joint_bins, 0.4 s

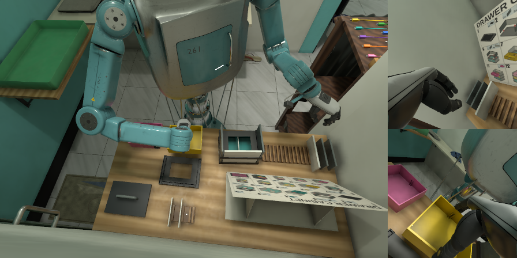R joints 36 41 -63 107 84 -92 -96, 252 -164 114, 0 0 -100, -89 46 0, 96, tips 15 -16 121, 21 108 123, 4 107 125. L joints 11 21 -18 121 -21 -94 51, 458 309 214, 17 19 -97, -77 -58 -25, 16, tips 15 -31 124, 21 -62 125, 4 -62 125. Torso joints 419. Base. Camera 635 -239 878, -46 14 -88, 40 91 -6

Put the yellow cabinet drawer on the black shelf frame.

158 107 136 120 147 103 144 249 127 127 128 129 128 129 128 127 129 128 128 128 128 128 128 128 43 128 128 128 128 128 128 128 128 128 128 128 128 128
